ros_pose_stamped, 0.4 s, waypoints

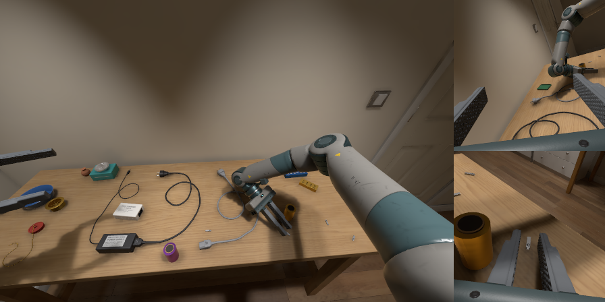R 445 -267 819, -68 -57 -47, -64 77 0, 26. L 497 426 1144, 37 -93 -7, -91 -34 -25, 128. Base. Camera 141 -7 1452, 79 -8 -61, -10 -99 0
right_pose: {position: {x: 0.4455, y: -0.2670, z: 0.8192}, orientation: {x: 0.292, y: -0.805, z: 0.175, w: 0.485}}
right_gripper: {position: 0.0258}
left_pose: {position: {x: 0.4970, y: 0.4264, z: 1.1438}, orientation: {x: 0.548, y: -0.485, z: 0.609, w: 0.307}}
left_gripper: {position: 0.1280}
base: {forward: 0.0000, left: 0.0000, turn_left: 0.000}

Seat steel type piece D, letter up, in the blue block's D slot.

right_pose: {position: {x: 0.4454, y: -0.2670, z: 0.8146}, orientation: {x: 0.292, y: -0.805, z: 0.176, w: 0.485}}
left_pose: {position: {x: 0.4969, y: 0.4266, z: 1.1438}, orientation: {x: 0.547, y: -0.485, z: 0.609, w: 0.307}}
base: {forward: -0.0001, left: 0.0001, turn_left: 0.000}
